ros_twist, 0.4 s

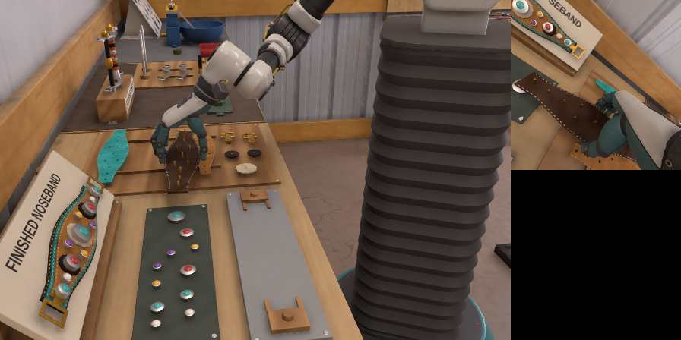R 376 -534 55, 0 0 -100, 38 -92 0, 70, tips 15 5 125, 21 91 126, 4 91 125, -12 89 122, -27 87 109. Base. Camera 1223 -107 498, -85 -26 -46, -29 96 0

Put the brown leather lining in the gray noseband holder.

twist: {linear: {x: 0.122, y: 0.151, z: -0.007}, angular: {x: 0.00, y: 0.01, z: 0.02}}
gripper: {position: 0.056}
thumb: {thumb_x: 0.000, thumb_y: 0.000, thumb_z: 0.000}
index: {index_x: 0.000, index_y: 0.000, index_z: 0.000}
middle: {middle_x: 0.000, middle_y: 0.000, middle_z: 0.000}
ring: {ring_x: 0.000, ring_y: 0.000, ring_z: 0.000}
little: {little_x: 0.000, little_y: 0.000, little_z: 0.000}
cmd_vel: {linear: {x: 0.000, y: 0.000}, angular: {z: 0.000}}
